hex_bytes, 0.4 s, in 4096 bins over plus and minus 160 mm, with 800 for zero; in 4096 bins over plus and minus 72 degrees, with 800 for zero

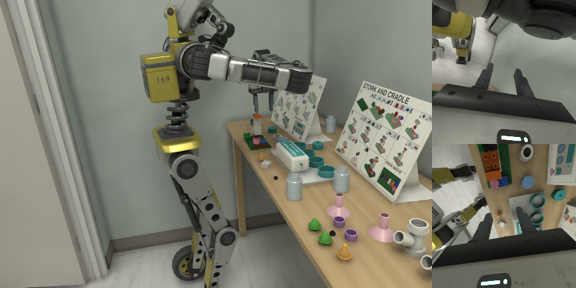R 169 358 1298, 0 100 1, 98 0 19, 52. L -84 200 1488, -59 78 21, -21 -39 90, 46. Base. Camera 552, -3 36 93, 100 9 0

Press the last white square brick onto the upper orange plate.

6F474A93280280073A87380080080080080080095C800800800
